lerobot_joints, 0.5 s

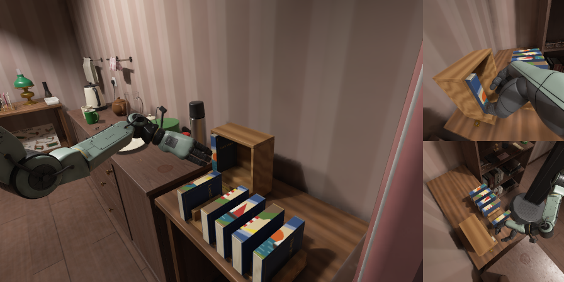R joints -1 21 74 -58 -76 136, 723 -183 136, 68 -33 -65, -40 -92 5, 36, tips 19 28 148, 27 83 149, 5 83 150, -16 84 146. Torso joints 723. Camera 52 -573 525, 81 42 -40, 44 -90 -6
{"j1.pos": -1.0, "j2.pos": 21.1, "j3.pos": 74.2, "j4.pos": -57.6, "j5.pos": -76.1, "j6.pos": 135.8, "grip.pos": 31, "thumb_x.pos": 19.3, "thumb_y.pos": 28.1, "thumb_z.pos": 148.3, "index_x.pos": 27.4, "index_y.pos": 83.3, "index_z.pos": 149.3, "middle_x.pos": 4.9, "middle_y.pos": 83.5, "middle_z.pos": 149.7, "ring_x.pos": -15.8, "ring_y.pos": 84.1, "ring_z.pos": 145.6, "t1.pos": 723.4}

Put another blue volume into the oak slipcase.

{"j1.pos": 5.9, "j2.pos": 27.5, "j3.pos": 78.3, "j4.pos": -43.0, "j5.pos": -98.7, "j6.pos": 104.0, "grip.pos": 32, "thumb_x.pos": 19.3, "thumb_y.pos": 28.9, "thumb_z.pos": 148.0, "index_x.pos": 27.4, "index_y.pos": 83.4, "index_z.pos": 149.7, "middle_x.pos": 4.9, "middle_y.pos": 84.0, "middle_z.pos": 149.7, "ring_x.pos": -15.8, "ring_y.pos": 84.3, "ring_z.pos": 145.6, "t1.pos": 723.4}
